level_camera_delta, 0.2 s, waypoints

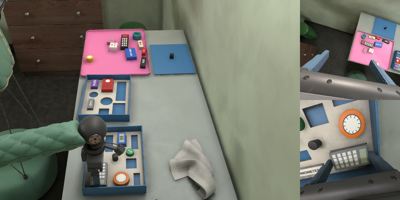R -163 925 703, 0 100 0, 6 0 -100, 97. L -329 487 1802, 43 90 6, 14 0 -99, 110. Base. Camera 966, 1 65 76, 100 -2 0

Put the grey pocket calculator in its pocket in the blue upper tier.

R500506499500500500490 L500500500 B500500500
